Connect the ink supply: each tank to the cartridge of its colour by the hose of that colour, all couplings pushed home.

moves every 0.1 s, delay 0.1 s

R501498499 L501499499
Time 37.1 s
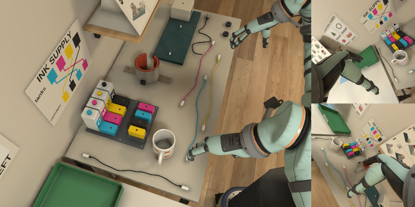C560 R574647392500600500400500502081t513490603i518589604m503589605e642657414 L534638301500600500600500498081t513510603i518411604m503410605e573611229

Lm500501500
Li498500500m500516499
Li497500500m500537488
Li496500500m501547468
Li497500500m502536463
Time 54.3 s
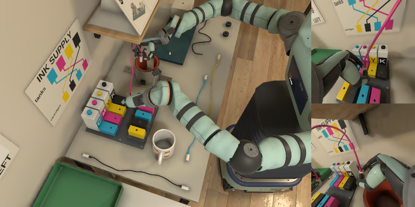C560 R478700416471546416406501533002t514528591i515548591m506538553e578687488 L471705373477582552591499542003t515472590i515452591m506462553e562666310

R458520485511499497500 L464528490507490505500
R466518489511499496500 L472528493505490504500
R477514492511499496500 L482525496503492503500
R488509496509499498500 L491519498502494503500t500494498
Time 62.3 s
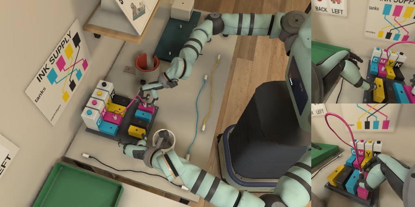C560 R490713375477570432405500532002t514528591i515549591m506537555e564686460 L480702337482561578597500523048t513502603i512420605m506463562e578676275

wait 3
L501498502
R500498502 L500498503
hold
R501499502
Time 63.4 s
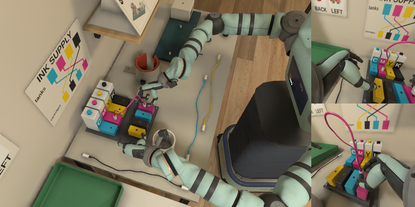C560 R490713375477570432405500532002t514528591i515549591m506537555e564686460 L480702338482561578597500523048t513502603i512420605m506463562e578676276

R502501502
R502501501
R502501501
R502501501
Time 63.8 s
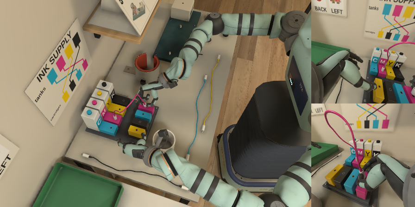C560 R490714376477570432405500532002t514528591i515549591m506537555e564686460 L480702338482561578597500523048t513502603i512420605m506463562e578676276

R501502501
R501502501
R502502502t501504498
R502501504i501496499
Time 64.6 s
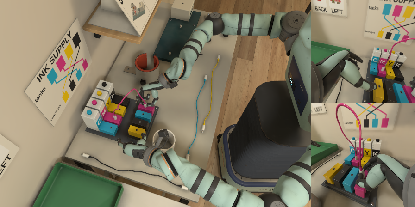C560 R491715376477570432405500532003t515528590i515549591m506538554e565687461 L480702337482561578597500523048t513502603i512420605m506463562e578676276

Rm500500499
hold
Rt500508496
hold
Ri501493497
R501500502
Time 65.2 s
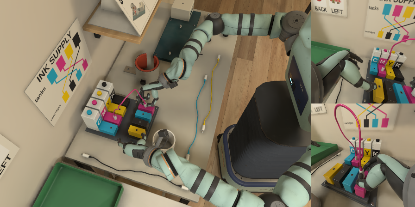C560 R491715376477570432405500532003t515528590i515549591m506538553e565687461 L480702338482561578597500523048t513502603i512420605m506463562e578676276

R502500503e500498500
R503501503t499508497
R503501503t499510495i502491495
R501502502t500516491i503486491m500500501
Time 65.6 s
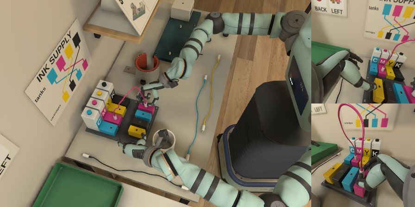C560 R491716377477570432405500532002t515528591i515549591m506538553e565686462 L480702337482561578597500523048t513502603i512420605m506463562e578676276

R500504500t501519488i504482488
R500506500
R500507500t501520488m500500499
R500507500
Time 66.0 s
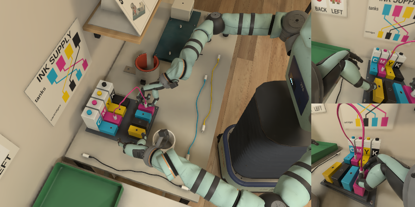C560 R491717377477570432405500532002t516528590i516549591m506538554e565688461 L480702338482561578597500523048t513502603i512420605m506463562e578676276

R500507501
R500507500
R500506500500500499500
hold
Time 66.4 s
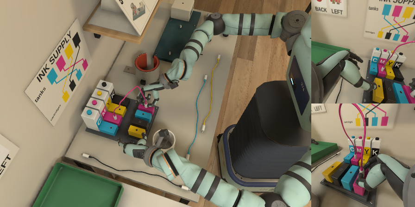C560 R491718377477570432405500532002t516528590i516549591m506538553e565688461 L480701338482561578597500523048t513502603i512420605m506463562e578676276

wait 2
R500503501t501514492i502487492
R499500501t500504498i500496498
R499499501t500499500i500501500
R500498501t499499500i499502500
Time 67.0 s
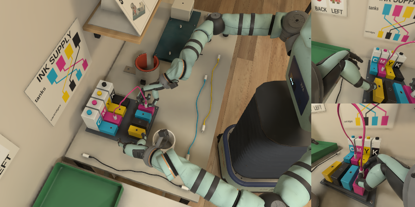C560 R491718377477570432405500532003t516527590i516548591m506538553e565688462 L480702338482561578597500523048t513502603i512420605m506463562e578676276

R502495504t500498500i500503500
R504490509t500498500i500503500
R506483515t499495500i499506500m500499502
R508477521t499498500i499504501m500500505
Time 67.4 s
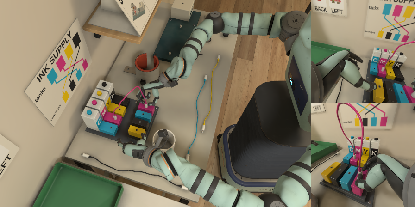C560 R492715380477570432405500532007t516525590i516551591m506538553e566686466 L480702337482561578597500523048t513502603i512420605m506463562e578676276

R510470527t498493501i498508500m500500506e507481525
R512467530t498490500i498512500m500500505e509478527 L502497501t500498499i500502497
R513472524502498499500t498486502i498516502m500500505 L503491499496501499500t500494494i500508490
R513478514505496498500t499485508i499518509m500499504 L504486496491502498500t500488487i500511487e497486504
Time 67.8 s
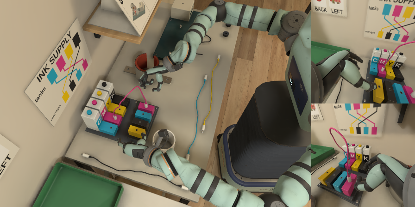C560 R496703392477570433405500532021t514516591i514562591m506537559e570677477 L480701337482561577597500522046t513501603i513422603m506463562e578675276

R516483509508495497500t499485512i499514513 L508486492487502497500t500489489i501510490
R521485507511495496500t499489510 L513488488484503497500t500490492i501510495
R523488505514495496500i500504504 L517492486483504497500t500491497i501510499
R522493503515496496500 L520496485483505497500t501494499i501505500
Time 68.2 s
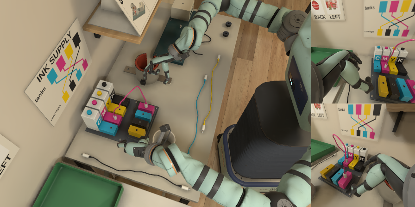C560 R504696396485580442403500525046t513499603i512580604m506536562e571668480 L484696333488577563598500518026t513487591i513436592m506463562e580667274

R520497502515497496500 L522500487483506497500i501505500
R519499501515497496500 L524502489484506498500
R518502501515498496500 L525504489484506498500
R517504502516498497500 L526505490483507498500t500498500
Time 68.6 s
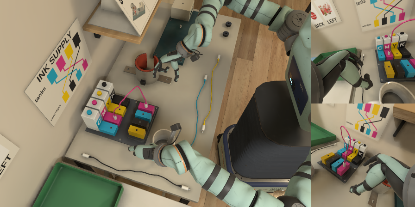C560 R512696397492592461402500521047t512498604i512581604m506536562e571661477 L494698326495590543599501510018t514483591i514442592m506463562e584662270

R517505502516498497500 L527507492483507498500
R517506502516499496500 L527508494484507499500t500497500
R516508503516499496500 L527508495484507500500t500499499i500503499
R516509504516499497500 L527509496483507500500t500499500i499500500
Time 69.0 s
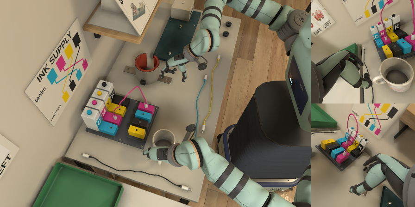C560 R520700399497599484402500519048t512498604i512581604m506536562e569656472 L506702321499598519600501499015t514480591i514442592m506463562e590659267

R516510505516499497500 L527509498483507500500t500499500i500499500
R516511507516499497500 L527510499484506500500
R517511508516499497500 L525510501484506501500
R517511508517500497500t500501498i500497497 L524510503484507501500
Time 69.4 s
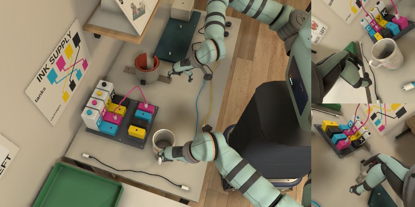C560 R527705402502600509401500517048t512498604i512581604m506536562e568652466 L517707319498600493599501490014t514479591i514442591m506463562e592658265

R518513510517500497500t500506494i500491490 L523510504484507502500e496497504
R519513511516500497500t500512487i500488487 L521510505484507502500
R521512513516501497500t501511488i501490490 L520509507484507502500
R523512515517501496500t500510492i501490496 L518510509484507503500
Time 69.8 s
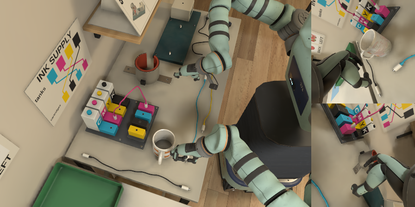C560 R535711407506594534401500517033t513507596i513569594m506536562e567647459 L527712320493595469598500479014t514479591i514442591m506463562e591658266

R524512516517501496500t501508497 L514509511485507504500
R526512517516502497500t500505500 L511509512485507504500
R529512519516503497500t501503500i501495500 L507509514485507505500
R529511521515503496500 L504508515485506505500
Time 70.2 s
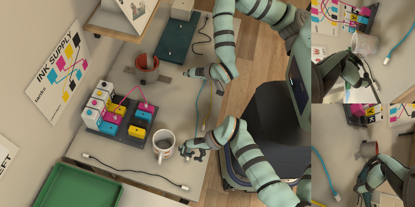C560 R546717416511582556402500519020t513516591i514561592m506536562e568642451 L532716324482584449595500468014t514479591i514442591m506463562e584660271

R526509519512503497500t500501500 L501508513488505504500
R522508515508504498500t500502500i500499500 L498508512490504504500
R516506510505504498500t500504500e498503494 L498508508493503503500
R509504506503504499500t500501499i500498499 L499507504496502502500
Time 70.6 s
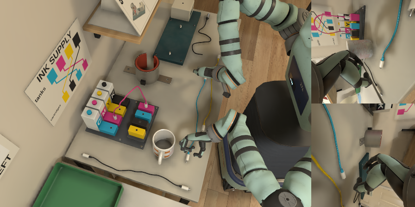C560 R556721424516572568403500524016t514518591i514558592m506536562e568640445 L531720329473573437592500461014t514479591i514442591m506463562e577664278

R504502502t500503499i500495499m500500498 L500503502
Rt500500499i500499500m499500500
Rt501501500i500502500
R501499501m500500501
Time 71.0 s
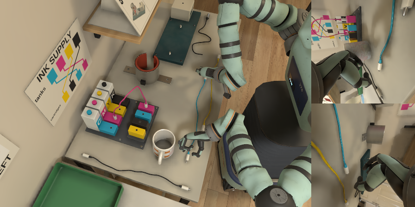C560 R558722425519570569404500526013t514520590i515555591m505536561e568640444 L530722329472571436592500460014t514479591i514442591m506463562e576665279

R501499501t500501501 L501499501
hold
R501499500 L501499500
L500499500
